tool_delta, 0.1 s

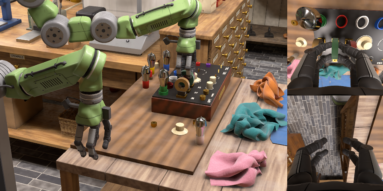R -138 669 1073, 0 100 0, 38 0 93, 40, tips 18 -28 146, 18 28 146, -18 28 146, -18 -28 146. L 158 663 1592, 0 100 -1, 34 1 94, 8, tips 19 12 145, 18 -13 146, -18 -13 145, -18 12 145. Base. Camera 821, 0 43 90, 100 0 0

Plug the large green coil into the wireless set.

R498502500500500500501t500500500i500500500m500500500r500500500 L500500500501501500492t500464475i500550457m500549459r500452460 B500500500
